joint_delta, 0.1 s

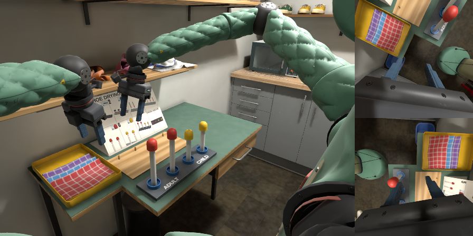R joints 121 34 -116 108 -65 62 -41, 742 -45 312, 4 23 -97, 97 24 10, 60. L joints 111 48 -102 118 -81 74 -7, 700 130 313, 15 -19 -97, -97 -24 -10, 59. Torso joints 658. Base. Camera 119 407 645, 60 -68 -42, -75 -66 0

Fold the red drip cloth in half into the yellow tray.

R531519487544513507560508 L503513509514534520455508 T499 B500500500
